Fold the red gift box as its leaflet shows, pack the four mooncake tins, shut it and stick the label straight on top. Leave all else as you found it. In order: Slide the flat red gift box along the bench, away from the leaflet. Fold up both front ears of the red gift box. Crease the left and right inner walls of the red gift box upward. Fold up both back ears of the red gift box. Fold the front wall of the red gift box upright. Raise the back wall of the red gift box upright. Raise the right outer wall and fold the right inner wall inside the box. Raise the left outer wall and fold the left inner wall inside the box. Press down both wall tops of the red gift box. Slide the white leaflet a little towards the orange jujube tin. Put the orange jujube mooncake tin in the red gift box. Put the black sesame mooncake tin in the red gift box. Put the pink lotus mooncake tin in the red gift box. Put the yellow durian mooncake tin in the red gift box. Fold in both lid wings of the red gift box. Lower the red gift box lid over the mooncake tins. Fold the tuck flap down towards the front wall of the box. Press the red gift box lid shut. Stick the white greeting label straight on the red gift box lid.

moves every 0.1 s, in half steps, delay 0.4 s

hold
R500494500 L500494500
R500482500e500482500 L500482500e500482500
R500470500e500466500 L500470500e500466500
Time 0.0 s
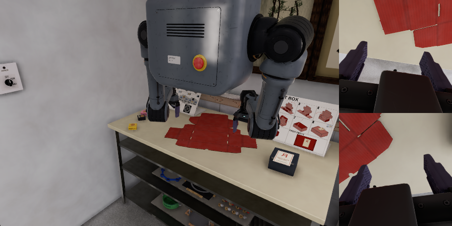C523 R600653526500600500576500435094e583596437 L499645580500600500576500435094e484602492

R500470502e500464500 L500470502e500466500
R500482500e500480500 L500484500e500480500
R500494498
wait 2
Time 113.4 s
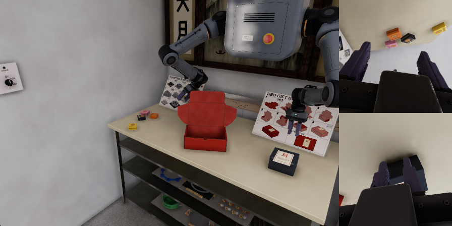C523 R665652524496599489571495430027e651569443 L515640637438576517441468425084e497551575

B508529556
B507523545
B505516533
B503509519
hold
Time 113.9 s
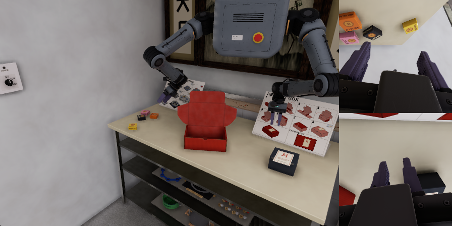C523 R653652554499599488587495451027e662569473 L480640625436577500463469413084e478551559

hold
hold
hold
hold
hold
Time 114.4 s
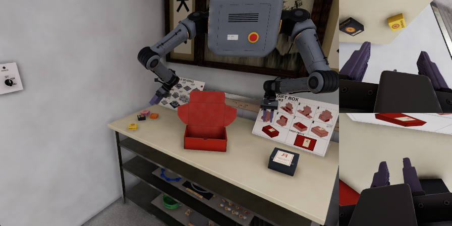C523 R648652563500599488591495459027e664569486 L469640619436576494470469410084e472551552

L504504500
L512508505
L519514509500502498500
L525520512502504498500
L533528512502504498500
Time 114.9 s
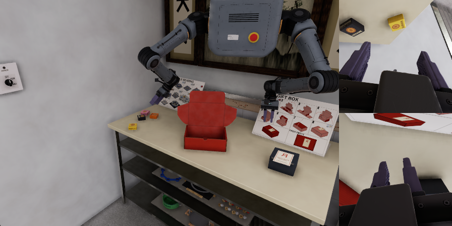C523 R648652563500599488591495458027e664569485 L469640619436576494470468410084e472551552

L539530517502504498500e500522534
L543532519502504498500
L541532519502506500500
L537532519504508502500
L529530520506508504500e496514562
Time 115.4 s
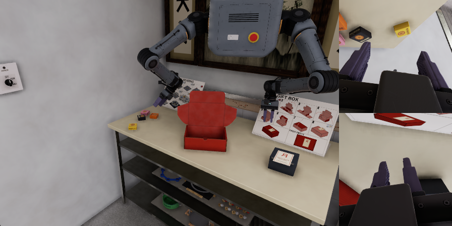C523 R648652563500599488591495458027e664569485 L476646622436577497468470410084e470553559

L519526521507508509500e502514562
L506520522507508511500
L490514525511508513500
L474510528515508515500e495490580
L459504537519504513500e495486574
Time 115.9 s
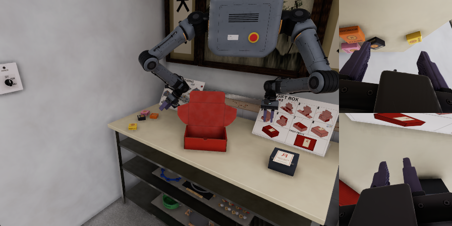C523 R648652563500599488591495458027e664569485 L486654627434575504462472412084e469558574

L451504543524498506500e493476568
L449508543528490496500e494468564
L453512541533480484500e494464560
L463520540536470472500e493462552
L471524536537462462500e491460542
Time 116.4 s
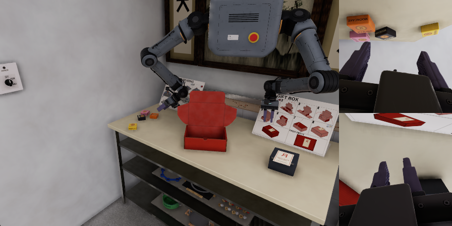C523 R648652563500599488591495458027e664569485 L480657636426564519460480410084e467557595

L480526535535454456500e491458538
L486524533533450452500e492456534
L492518532529446450500e492456528
L496512528525444452500e491456521
L496504526523444453500e491456517
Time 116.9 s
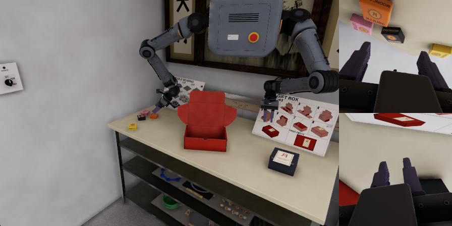C523 R648652563500599488591495458027e664569485 L469662646436573523485518403084e465547611

L498498524519446455500e491458511
L497492520515448459500e491460507
L497488516511450461500e492464503
L497486514509452462500e492464501
L495484510506456468500e494468502
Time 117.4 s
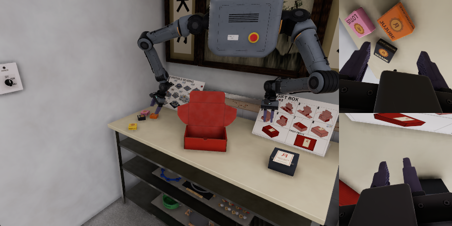C523 R648652563500599488591495458027e664569485 L467666654462591518546535419084e463535618

L497482510504460472500
L498482506502466474500
L498482504499472478500
L498484504499476482500
L500488502499480486500
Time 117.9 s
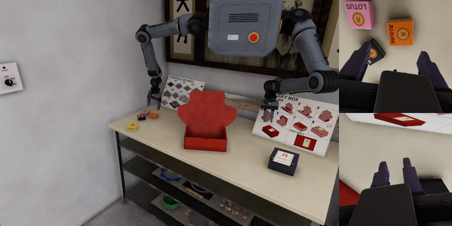C523 R648652563500599488591495458027e664569485 L466662659487598515586518452084e461525619

L498492500499486490500
L498494500500492494500
hold
hold
hold
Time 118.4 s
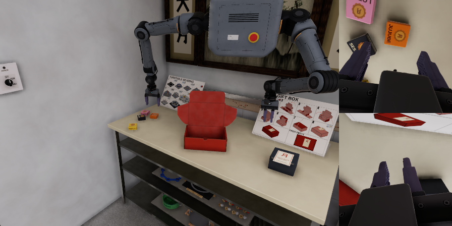C523 R648652563500599488591495458027e664569485 L465658659502599513597502475084e460521618

hold
hold
L502500502
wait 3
L504538504500502500500
L506574506500504500500e522566526
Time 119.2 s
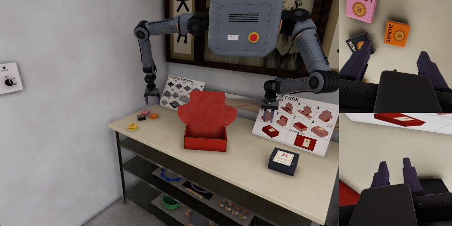C523 R648652563500599488591495458027e664569485 L465657660503599514597500477084e460520617

L510586507e528574526
L505576512500502500500
L500572506
L502562506500500500467
L504540504
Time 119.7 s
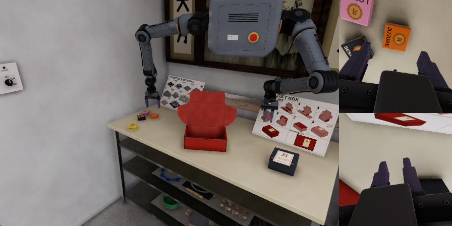C523 R648652563500599488591495458027e664569485 L466666660503599513597500476084e462527620

L502518504
hold
hold
hold
hold
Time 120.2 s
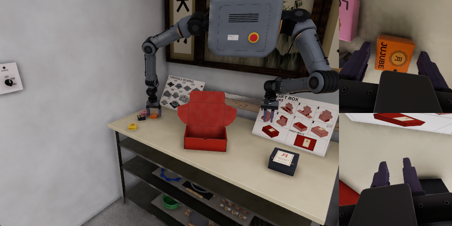C523 R648652563500599488591495458027e664569485 L467683662504599513597499475084e470544624

hold
L498500500500500500492
hold
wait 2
L500470496500500500505
L503440490
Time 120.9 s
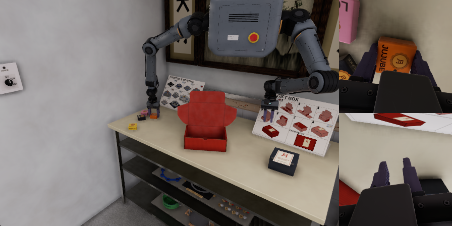C523 R648652563500599488591495458027e664569485 L467684663504599513597500475057e470545624

L502422476
L509420458
L513438433
L516462413500498500500
L521478399
L521484395500498498500
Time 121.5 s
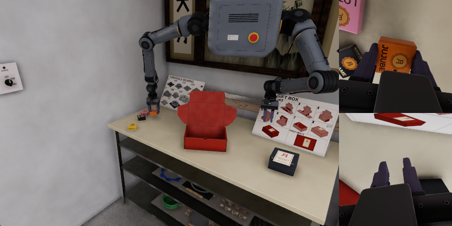C523 R648652563500599488591495458027e664569485 L467673660503599514597500475057e464534621

L519484393500498498500
L519484393500496500500
L521486393
L521486395500498500500
L521486395500498500500
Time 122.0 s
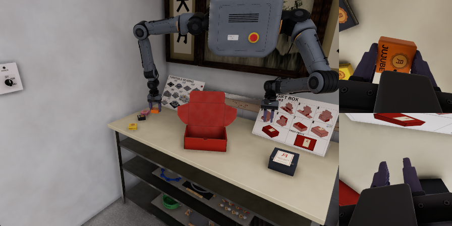C523 R648652563500599488591495458027e664569485 L472662636503599514597500476058e458518615

L523486395500496500500
L529488398
L533490400500498500500
L543494403
L551496405500498498500
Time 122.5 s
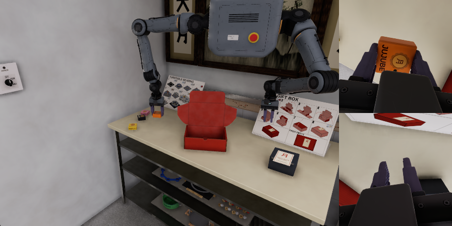C523 R648652563500599488591495458027e664569485 L477657607503599514598500479058e457516612

L556498408e509570481
L560498410500498500500
L566498416
L568498418500498500500
L577500435500498500500
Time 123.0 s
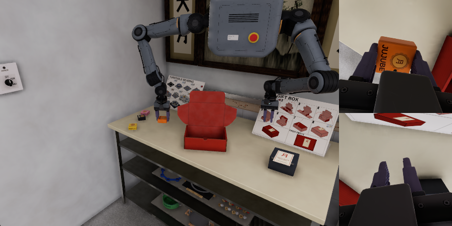C523 R648652563500599488591495458027e664569485 L488655580503599514598500481058e458527609

L587500452500498500500
L598500471
L604500481
L609500487e537554428
L609500489e536542406
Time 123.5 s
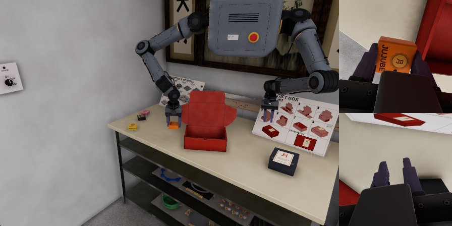C523 R648652563500599488591495458027e664569485 L506654557503599513598500483058e463549598

L607500487e543538397
L609500489e553534391
L609498491e564526386
L599498491e569518392
L561500494e546508435
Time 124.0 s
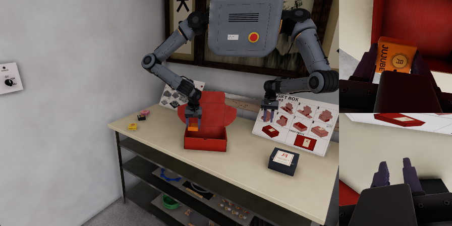C523 R648652563500599488591495458027e664569485 L535654552502599513599500483058e473565580

L520500499
hold
hold
L500542498e501498492
L500586498e508504497
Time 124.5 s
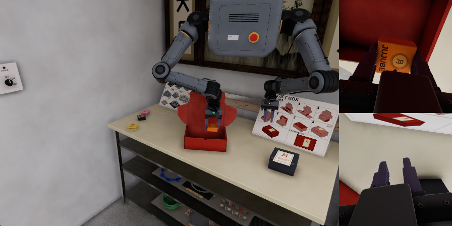C523 R649652563500599488591495458027e664569485 L561654549502599513599500483058e489571553

L496600498e513516511
L498596500e517520517
L498580502
L498558500498500500514
L498532498
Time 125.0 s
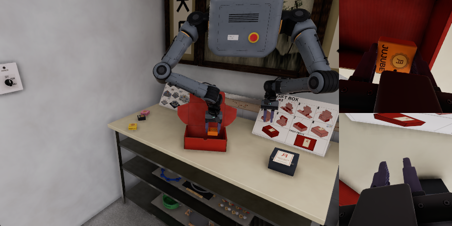C523 R648652563500599488591495458027e664569485 L561664549502599514599500483058e490572552

hold
hold
hold
hold
hold
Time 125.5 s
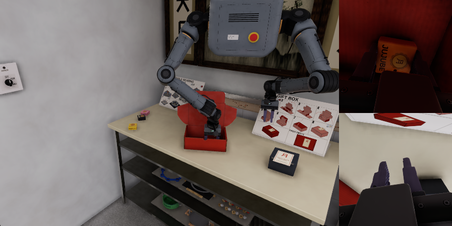C523 R648652563500599488591495458027e664569485 L561683549502599513599500483058e494576555

hold
L500454498
L498408496
L495394492
L488402493502500500511e477476488
L468424500e466474504
L441450506
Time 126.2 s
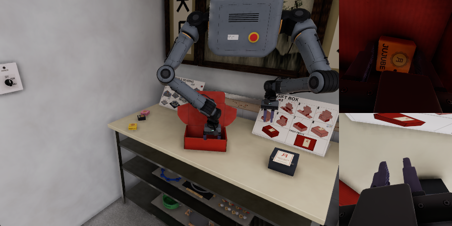C523 R648652563500599488591495458027e664569485 L561679549503599513599500483072e493575554

L415474512
L401490515
L395498517
L393500515
L395500515
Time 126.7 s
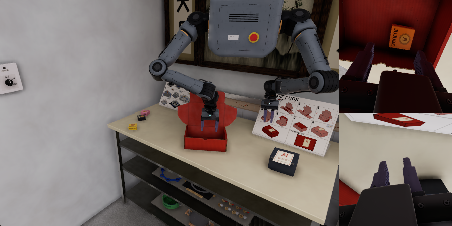C523 R648652563500599488591495458027e664569485 L554656548503599513599499483077e482566554

L395500517
L398500521
L404500530500498500500
L413500546500496500500
L422500563500494500500
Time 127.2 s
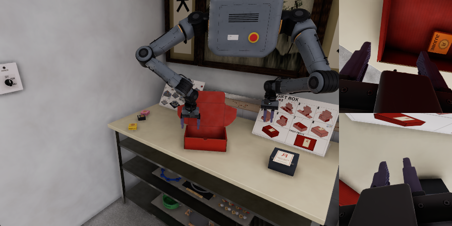C523 R648652563500599488591495458027e664569485 L525655552503599514599500483083e464550572

L431502578500492500500
L436502584498492500500
L438502588498492502500
L440502588500490502500
L442504588500490500500
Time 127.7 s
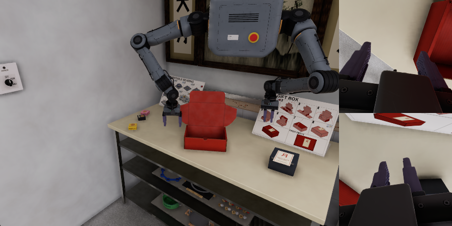C523 R648652563500599488591495458027e664569485 L500655563502599514599500486083e457535591

L442506588500490500500
L442510590500488500500
L444512590500488500500
L446514591500488500500
L446514591500488500500
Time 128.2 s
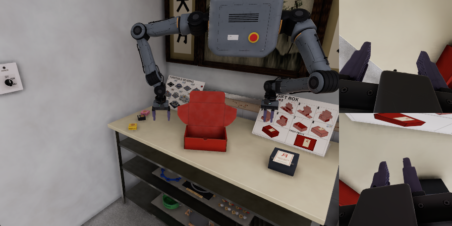C523 R648652563500599488591495458027e664569485 L483655586501599514600500495083e456521608

L448514591500488500500
L448514593500488500500
L446516593500488500500
L446516591500488500500
L448514589500488500500
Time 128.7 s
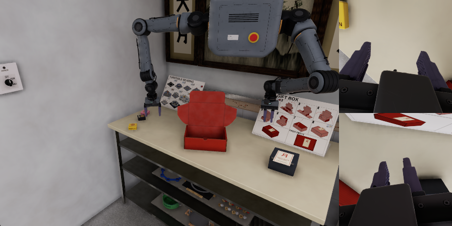C523 R648652563500599488591495458027e664569485 L467659612499599514600500506083e458515614

L448514591500490502500
L446514591500488502500
L450514585500488500500
L470508552
L491502515
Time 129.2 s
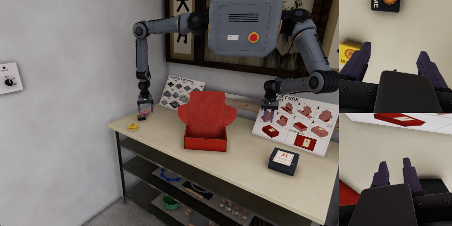C523 R648652563500599488591495458027e664569485 L452663637498599514598499518083e458519614

hold
hold
L498534504500498500500
L495566508500496500500
L502580506
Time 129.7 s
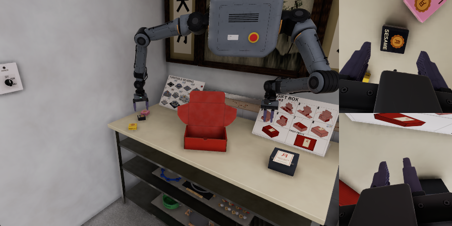C523 R648652563500599488591495458027e664569485 L442666654497599513597499525083e459529613

L499574508500498502469
L500548504
L502518502
L498502502
L498500500
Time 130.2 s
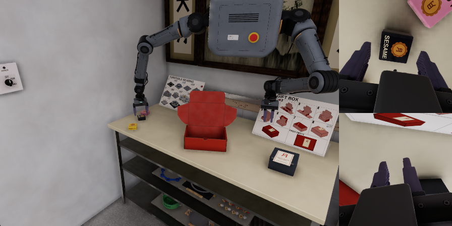C523 R648652563500599488591495458027e664569485 L441677655497599513596499526083e464543611

hold
hold
hold
L500500500500500500493
hold
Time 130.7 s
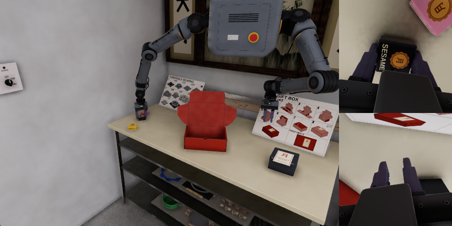C523 R648652563500599488591495458027e664569485 L441683656496599513596500527058e468551612

hold
L500474498500500500505
L502446494e466430502
L507424482
L518420467500502498500
L534436444500506498500
L543460429500508498500
L550476417500510498500
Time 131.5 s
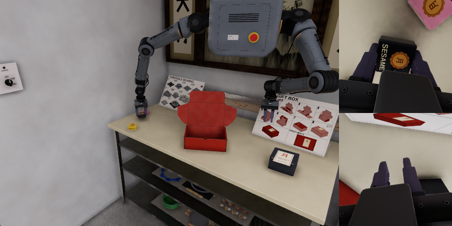C523 R648652563500599488591495458027e664569485 L442676655495599513596501527058e464544611

L552484413500512500500
L552486411500514500500
L552486411500514498500
L550486411500512498500
L552486409500512500500
